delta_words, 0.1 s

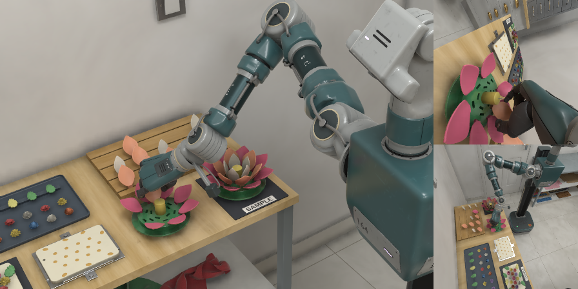R -202 980 1226, -26 81 52, -90 -1 -43, 26, tips 16 18 124, 15 74 126, 6 44 65, -10 42 57, -22 41 52. Base. Camera 1035, -3 57 82, 100 5 0

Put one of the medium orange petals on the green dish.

R right 0 open 4t500497500i500503500m500500500r500499501l501499501 B500500500
